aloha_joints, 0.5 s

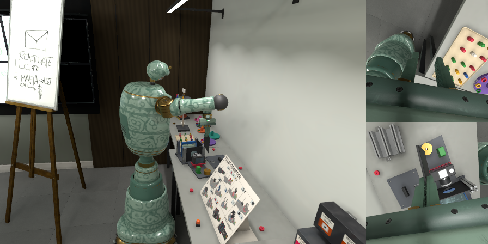R joints 113 44 -119 122 125 -101 36, 368 -237 275, -8 -24 -97, -94 35 0, 2. L joints 13 66 -18 126 107 -121 -19, 333 357 197, -1 0 -100, 98 -18 -1, 32. Torso joints 383. Base. Camera -553 -1434 919, 48 81 -35, 87 -50 4
[0.235, 1.143, -0.322, 2.201, 1.863, -2.108, -0.323, 0.29, 1.981, 0.768, -2.083, 2.138, 2.186, -1.766, 0.627, 0.02, 0.383, 0.000, 0.000, 0.000]

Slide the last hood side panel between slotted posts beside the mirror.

[0.234, 1.144, -0.320, 2.201, 1.862, -2.107, -0.324, 0.29, 1.995, 0.719, -2.075, 2.158, 2.213, -1.755, 0.679, 0.00, 0.383, 0.000, 0.000, 0.000]
